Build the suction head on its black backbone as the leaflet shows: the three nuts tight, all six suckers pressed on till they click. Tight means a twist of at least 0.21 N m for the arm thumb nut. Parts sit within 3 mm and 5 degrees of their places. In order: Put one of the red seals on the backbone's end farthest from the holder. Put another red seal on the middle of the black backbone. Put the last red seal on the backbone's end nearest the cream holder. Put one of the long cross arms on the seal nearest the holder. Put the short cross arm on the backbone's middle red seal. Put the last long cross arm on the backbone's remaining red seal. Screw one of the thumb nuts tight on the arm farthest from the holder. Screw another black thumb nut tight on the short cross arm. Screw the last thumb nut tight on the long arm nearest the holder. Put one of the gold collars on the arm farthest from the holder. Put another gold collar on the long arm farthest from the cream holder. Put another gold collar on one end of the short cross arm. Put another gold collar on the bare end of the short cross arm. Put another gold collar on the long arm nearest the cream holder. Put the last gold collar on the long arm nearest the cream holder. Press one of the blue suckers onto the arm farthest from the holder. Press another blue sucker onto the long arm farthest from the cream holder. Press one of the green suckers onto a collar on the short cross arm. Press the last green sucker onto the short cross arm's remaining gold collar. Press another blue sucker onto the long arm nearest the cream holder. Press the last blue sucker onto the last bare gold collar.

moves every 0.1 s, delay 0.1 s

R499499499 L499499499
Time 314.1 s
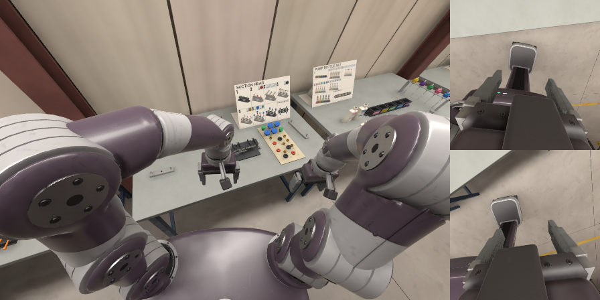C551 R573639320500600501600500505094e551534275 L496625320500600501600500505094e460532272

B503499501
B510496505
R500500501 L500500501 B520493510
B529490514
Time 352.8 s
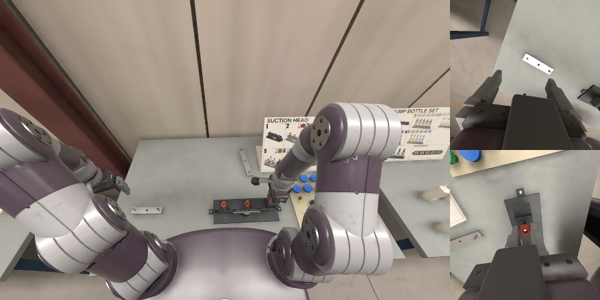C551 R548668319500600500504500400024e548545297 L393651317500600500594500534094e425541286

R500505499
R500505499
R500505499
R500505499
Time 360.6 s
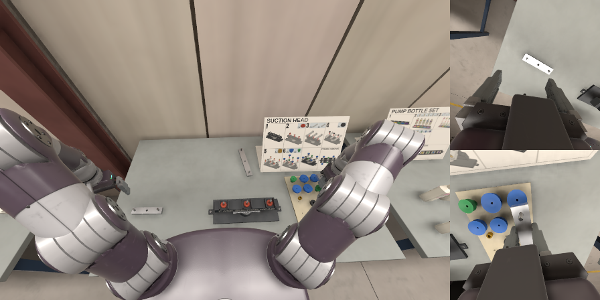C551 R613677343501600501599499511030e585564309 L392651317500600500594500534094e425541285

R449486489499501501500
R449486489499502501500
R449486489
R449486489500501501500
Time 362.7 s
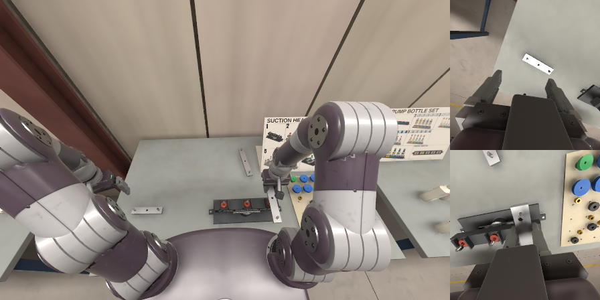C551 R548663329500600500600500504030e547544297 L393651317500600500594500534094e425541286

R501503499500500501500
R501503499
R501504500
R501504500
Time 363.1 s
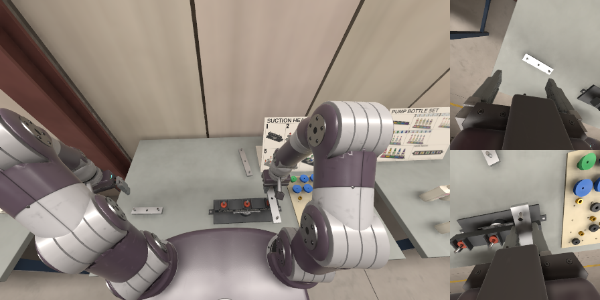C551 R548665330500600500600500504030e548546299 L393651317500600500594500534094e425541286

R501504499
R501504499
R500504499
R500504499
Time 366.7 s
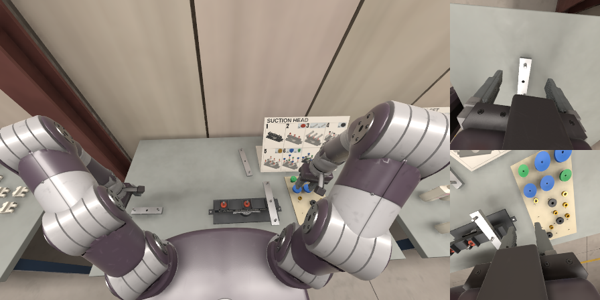C551 R585653328499600501598501482041e564542291 L399682317500600499500501600060e413559302

R532495498500505499500 L501505499501500500500
R519497498500503498500 L500501499501500500500
R509498498
hold
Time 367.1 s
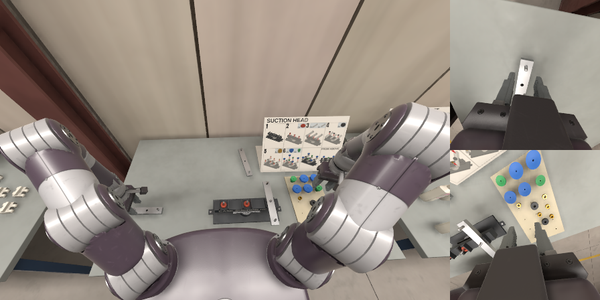C551 R597651328500600500597500476041e568543291 L399685317500600500499500600042e412560303

hold
hold
R500500499
hold
R500500499
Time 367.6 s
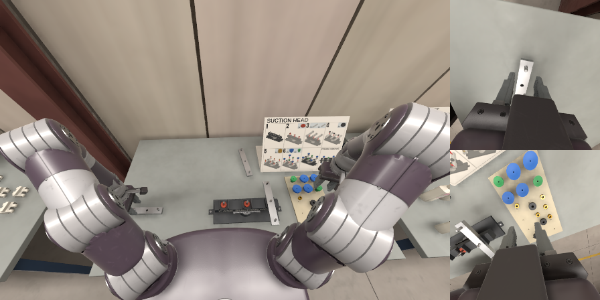C551 R597651328500600500597500476041e568543291 L399685317500600500499500600042e413560303

hold
R501500499
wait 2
L500504499
L499510499
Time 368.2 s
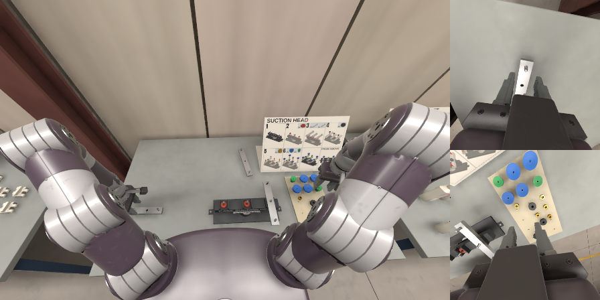C551 R597652328500600500597500476041e568543291 L399685317500600500499500600042e412561303

L498516499
L499519499
L499517499
L500513499
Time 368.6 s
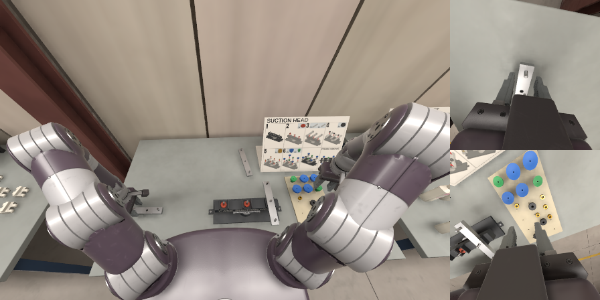C551 R598652328500600500597500476041e568543291 L399693317500600500499500600042e409568306

hold
L501501499
hold
L500499499500500500478
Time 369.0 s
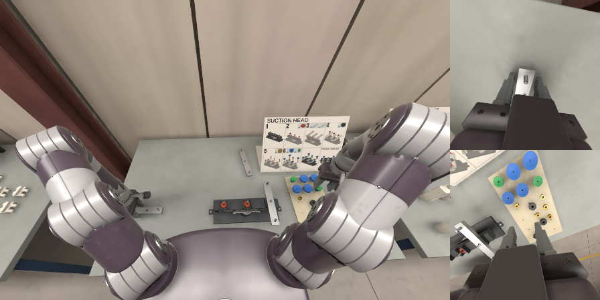C551 R597652328500600500597500476041e568543291 L399695317500600500499500600042e408569307

hold
hold
hold
hold
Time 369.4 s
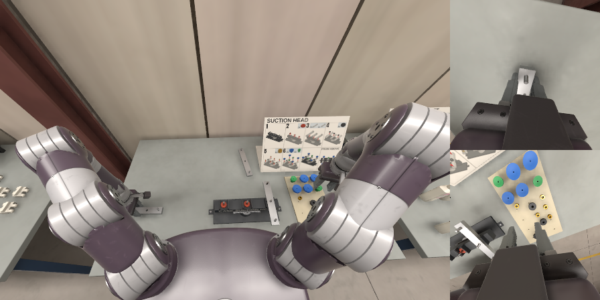C551 R597652328500600500597500476041e568543291 L399695317500600500499500600029e408569307

hold
L500493499
L502487499500501500500
L511480500500504500500
L522476501500507500500
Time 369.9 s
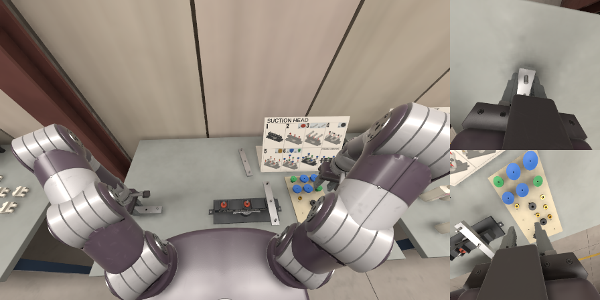C551 R598651328501600500597499476041e568543291 L401690317500600500501500600029e411565306

L535477502500512499500
L545481503500516499500
L550484503500518499500
L551485503500518499500
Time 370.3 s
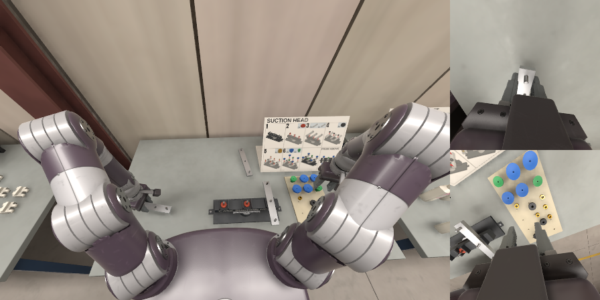C551 R597652328501600500597499476041e568543291 L421681319499600500526500597029e425556306

L550484504500518499500
L550483504500518499500
L550483503499518499500
L550484503499518499500
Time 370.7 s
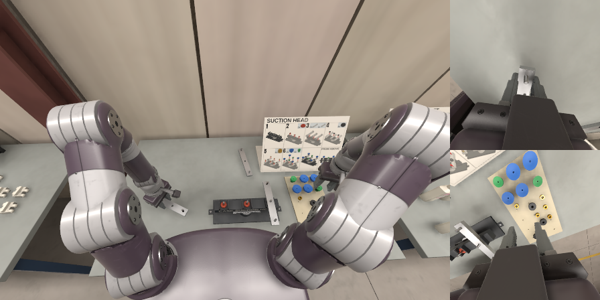C551 R597652328501600500597499476041e568543291 L440675321499600500547500588029e443550306

L550484504500518499500
L551484504500518499500
L551484504500518499500
R499499499 L551484504500519498500
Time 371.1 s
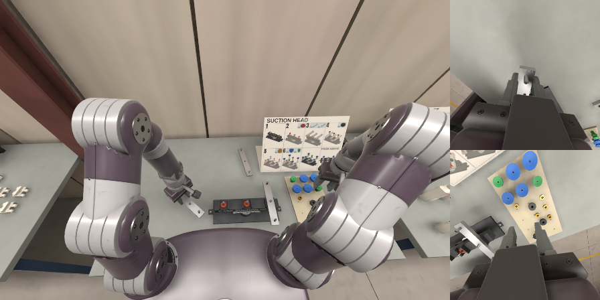C551 R597652328501600500597500476041e568543291 L461669323498600500569501572029e458546300

L551485504500519498500
L550486503499518498500
L550487504499518498500
L551488504500518499500
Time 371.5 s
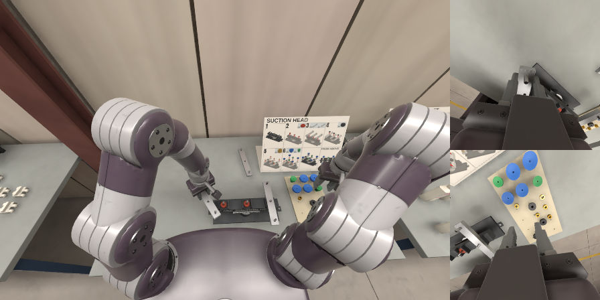C551 R597652328501600500597500476041e567543291 L483663325499600500586501551029e469544296

L552490504500518499500
L551492504499518498500
L551493504499519498500
L550494504500519499500
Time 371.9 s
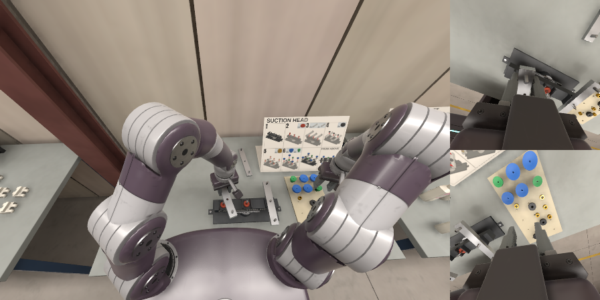C551 R597652328500600500597500476041e567543291 L508659327499600500597501522029e479546294

L547494503500517499500
L541496502500515499500
L526501502500510498500
L511506501
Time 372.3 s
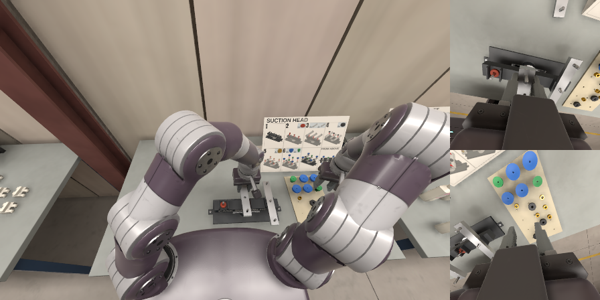C551 R597652328500600500597500476041e567543291 L521659328499600500600501505029e487550295

L503504500
hold
hold
hold
L499500499
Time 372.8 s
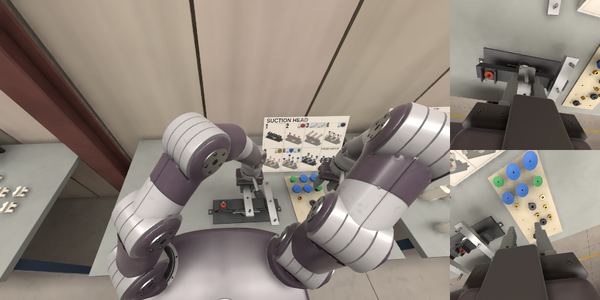C551 R597652328500600500597500476041e567543291 L522660328500600500600500505029e488551295

L499502499
L500504499
L500505499
L500504499
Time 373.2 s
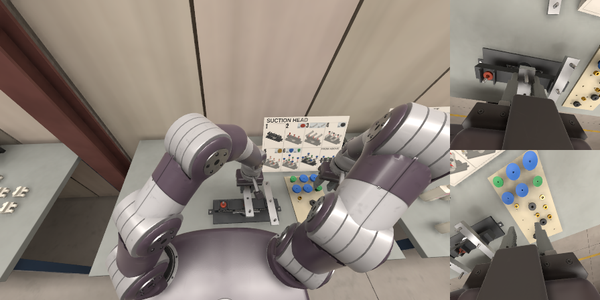C551 R597652328500600500597500476041e567543291 L523662328500600500600500505029e489552296

L500504499
L500504499
L499504499
L499504499
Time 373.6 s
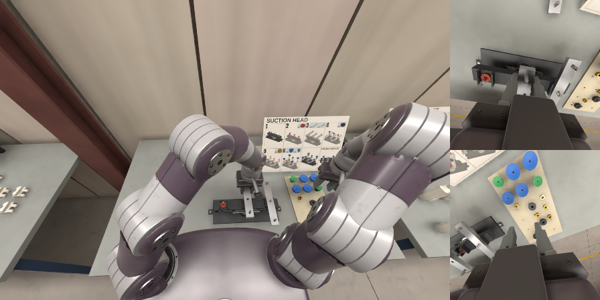C551 R597652328500600500597500476041e567543291 L523664328500600500600500505029e490554297

L500504499
L500504499
L499504499
L499504499
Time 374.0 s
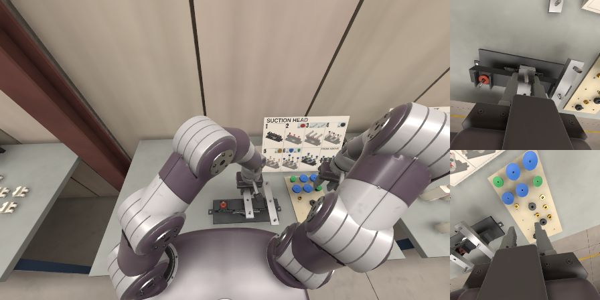C551 R597652328500600500597500476041e567543291 L523667328500600500600500505029e491555298

L499504499
L499504499
L499504499
L499504499
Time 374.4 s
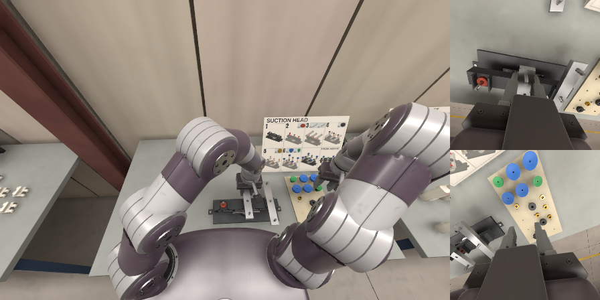C551 R597652328500600500597500476041e567543291 L523669328500600500600500505029e492556299

L499505499
L499505499
L499504499
L499503499
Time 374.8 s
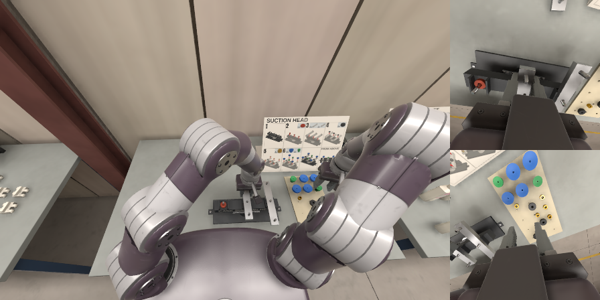C551 R597652328500600500597500476041e567543291 L523672328500600500600500505029e493558300

L499503499
L499503498
hold
hold
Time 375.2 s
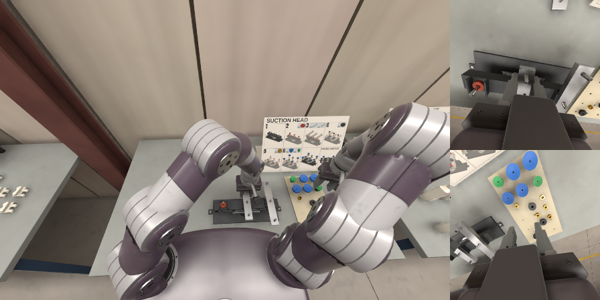C551 R597652328500600500597500476041e567543291 L523673328500600500600500505029e493559300

L499499499
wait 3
L499499499500500500515
L499499499500500500511
hold
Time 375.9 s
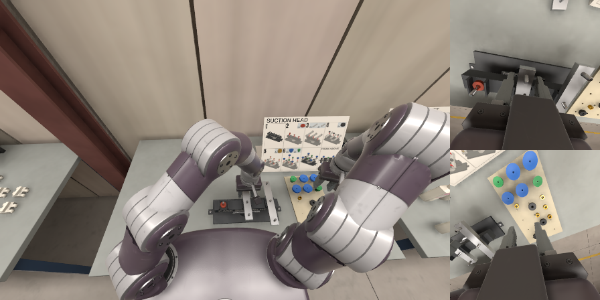C551 R597652328500600500597500476041e567543291 L523673329500600500600500505040e493559300

hold
R497499500 L499497499
R493501503 L499492499
R485503508500498500500 L498483499
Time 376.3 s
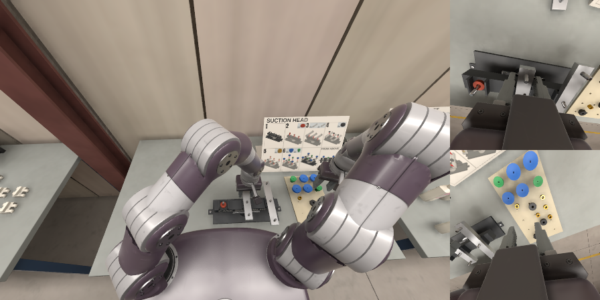C551 R596652328500600500597500476041e567543291 L523671328500600500600500505040e493558300

R475507515500496500500 L496471499
R466509521500495500500 L487467498
R460511524501494501500 L469476496499498500500
R457512526501494501500 L455487495499497500500
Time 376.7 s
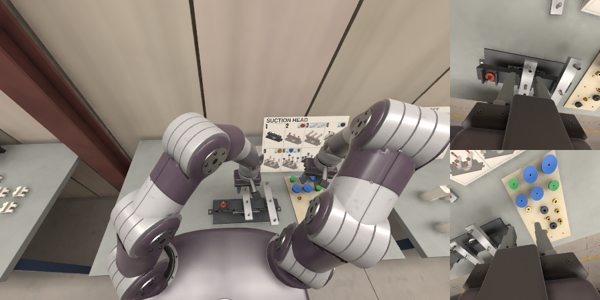C551 R583656337500600500598500483041e562545297 L517660328501600500600499506040e485550295

R457512528501494500500 L447493495500496501500
R457513528501494500500 L445495495500496501500
R457513527501494501500 L444496494500496501500
R457512527501494501500 L444496494500496501500
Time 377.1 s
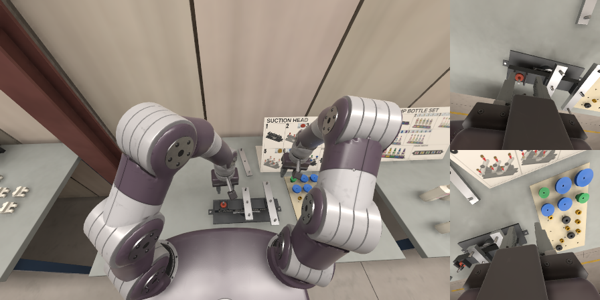C551 R565662349501600500600499491041e556550307 L494658326501600500599499511040e472543292

R456512528501494501500 L444496494500496501500
R456513528501494501500 L444496493500496501500
R457513528501493501500 L444496494500497501500
R457512528501493501500 L445496494500497502500
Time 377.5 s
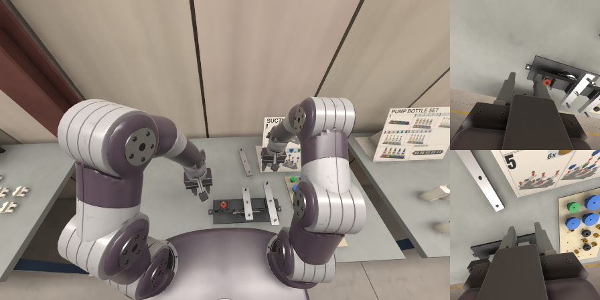C551 R546668360501600499600499501041e547557317 L471656324502600500599498516040e460539289

R458512528501494501500 L445497494500496502500
R461513529501494501500 L445497493500496501500
R468513533501494501500 L444496494500496501500
R478513538501494501500 L444496494499496502500
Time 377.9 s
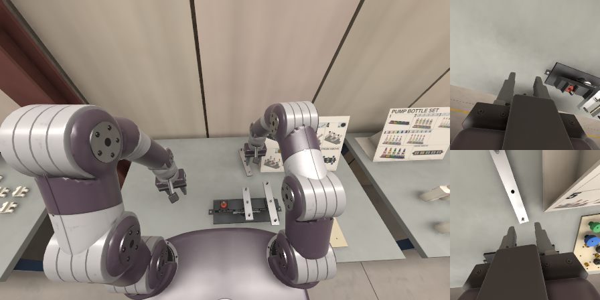C551 R530674373500600499600500510041e538566326 L448655322502600500598498522040e450538285

R489513544501494501500 L445496495499496502500
R497513545501494501500 L446496495500496502500
R502514541501494501500 L445496494500496502500
R503514532 L445496493499497502500
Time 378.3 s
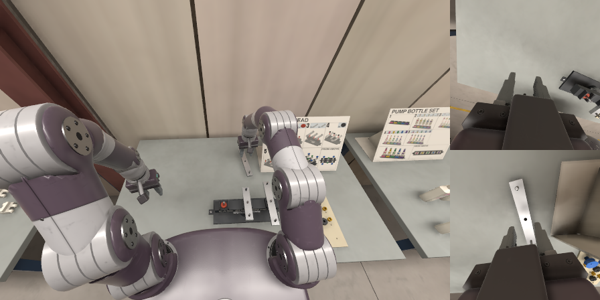C551 R527680391500600499598501519041e536582336 L424653319502600500596498528040e440538284

R503513518502498500500 L444496494500497502500
R502510506 L446496494500496502500
R501504501 L449496494499496502500
L457497495499497502500
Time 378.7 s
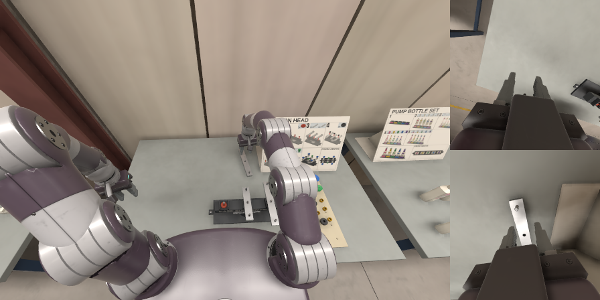C551 R528684396500600500598500520041e537588339 L402652317501600500595499533040e430540284

L470498497500498502500
L482498498
hold
L499499499
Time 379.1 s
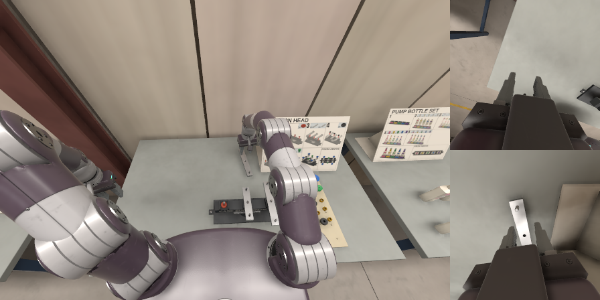C551 R528684396500600500598500520041e537588339 L392651316500600500594500534040e426542285

hold
hold
L500499499
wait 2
R501499500
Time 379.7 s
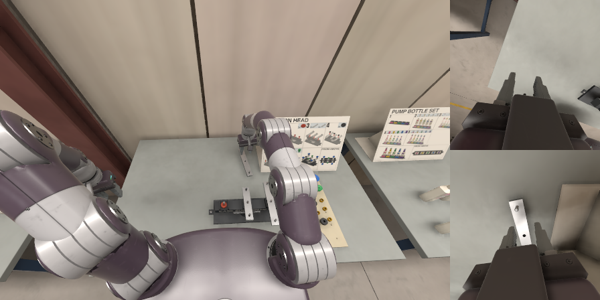C551 R528684396500600500598500520041e537588339 L392651316500600500594500534040e426542285

hold
R501499499
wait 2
R499503499
R496508499
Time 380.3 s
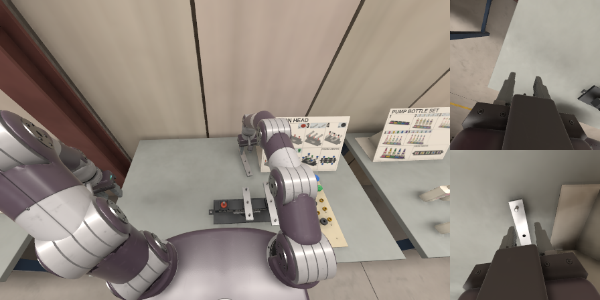C551 R528684397500600500598500520041e537589339 L392651316500600500594500534040e426542285

R495515499
R495519499500499500500
R497518499
R499514499500500500500
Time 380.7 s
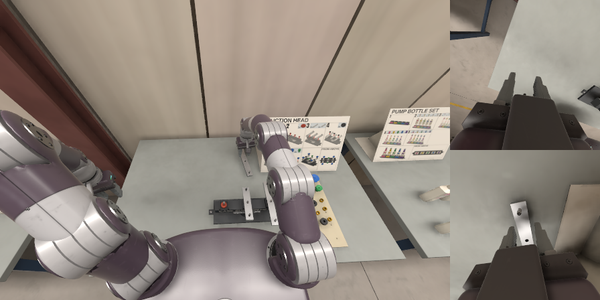C551 R526691396500600500598500521041e535595340 L392651316500600500594500534040e426542285

R500508499
hold
hold
R501499498500500500480
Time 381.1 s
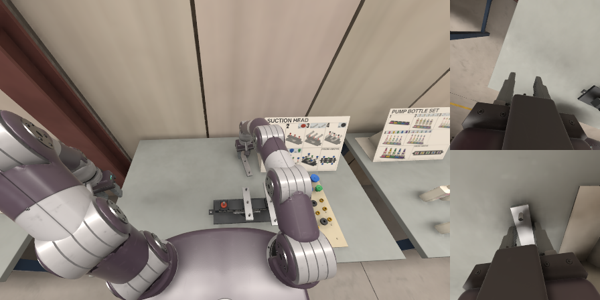C551 R525694396500600500598500521041e535597341 L392651316500600500594500534040e426542285

hold
hold
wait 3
R501493500
R500485498
